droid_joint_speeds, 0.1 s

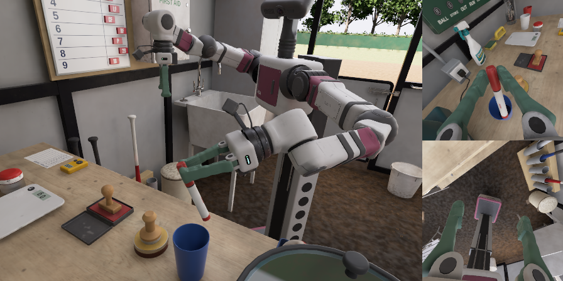R joints 105 0 18 -157 115 -153, 525 48 287, 0 0 -100, 0 -100 0, 100. L joints -1 82 78 -58 24 -46, 527 515 241, 94 -7 -35, -9 -99 -6, 16. Torso joints 790. Camera 597 902 476, -26 -88 -41, -96 26 4

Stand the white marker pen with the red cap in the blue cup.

[0.01, 0.00, -0.02, 0.00, -0.01, -0.01, 0.00, 0.04, -0.34, -0.06, 0.54, -0.39, -0.66, 0.93, 0.000]
